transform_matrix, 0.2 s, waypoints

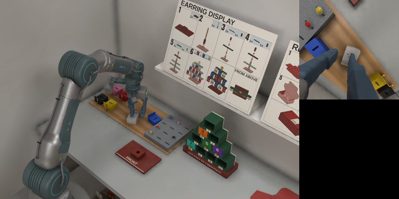R 580 117 50, 0 0 -100, -53 85 0, 32. Base. Camera -416 -935 1277, 57 54 -62, 69 -72 0
matrix: -0.847 -0.531 -0.005 0.580 -0.531 0.847 0.002 0.117 0.003 0.004 -1.000 0.050; gripper: 0.032
base: 0.000 0.000 0.000

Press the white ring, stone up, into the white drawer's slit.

matrix: -0.848 -0.531 -0.008 0.577 -0.531 0.848 0.000 0.120 0.007 0.004 -1.000 0.048
base: 0.000 0.001 0.000
